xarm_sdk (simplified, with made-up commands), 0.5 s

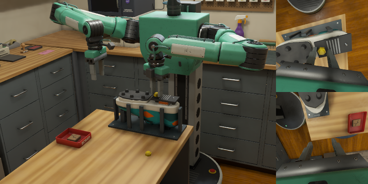R 534 -163 1073, 1 1 -100, 100 9 1, 58. L 507 118 1024, 1 0 -100, 35 94 1, 32. Base. Camera 1653 691 1547, -80 -47 -37, -49 87 -4
right.set_servo_cartesian([533.6, -163.4, 1073.2, 179.6, -0.3, 94.9])
right.set_gripper_position(448)
left.set_servo_cartesian([507.5, 117.9, 1024.0, 179.6, 0.5, 159.7])
left.set_gripper_position(244)
base.move(0.0, 0.0, 0.0)

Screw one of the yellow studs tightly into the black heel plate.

right.set_servo_cartesian([533.5, -163.6, 1072.8, 179.7, -0.3, 94.9])
left.set_servo_cartesian([506.9, 117.7, 1023.8, 180.1, 0.4, 227.3])
base.move(-0.1, 0.0, 0.0)
